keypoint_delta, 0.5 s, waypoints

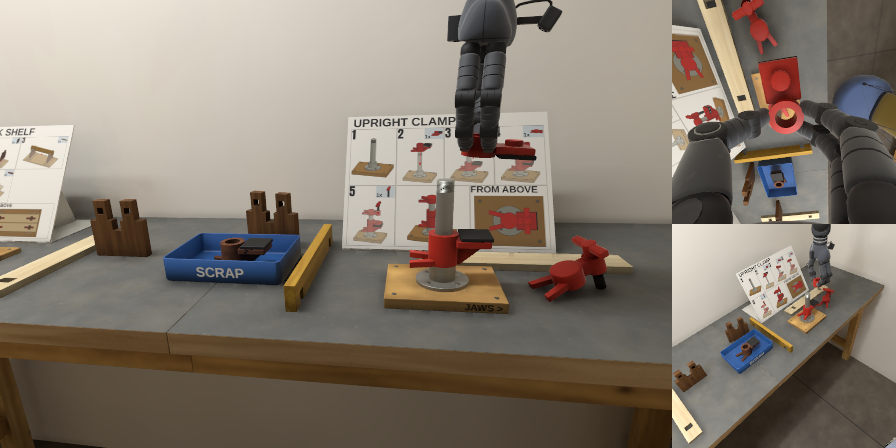R 198 57 605, -1 100 0, -38 0 -92, 34, tips 0 -28 176, 15 29 178, -15 27 177. Base. Camera 311, -1 29 96, 100 3 0

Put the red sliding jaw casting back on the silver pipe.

R465524535495500487506501514t500529488i500476492m500478493 B500500500
